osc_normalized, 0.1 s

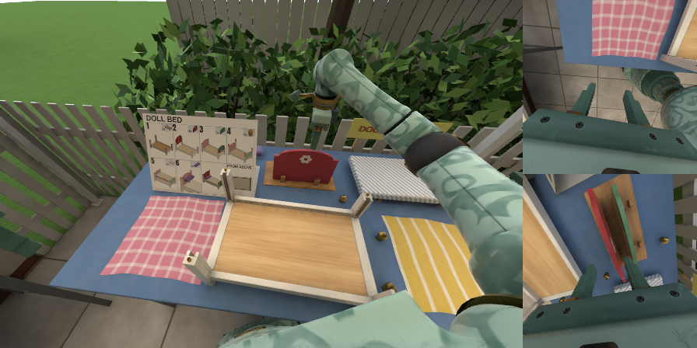R 566 -303 1025, -1 0 -100, 88 -47 -1, 50. L 338 333 1103, -1 1 -100, -48 -88 0, 50. Base. Head -14 47. Camera 142 -19 1376, 66 -16 -73, -24 -97 0

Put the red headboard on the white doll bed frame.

[0.012, 0.009, -0.003, 0.000, -0.002, 0.033, 0.09, 0.000, 0.000, 0.000, 0.000, 0.000, 0.000, 0.09, 0.000, 0.000, 0.000, 0.000, 0.000]
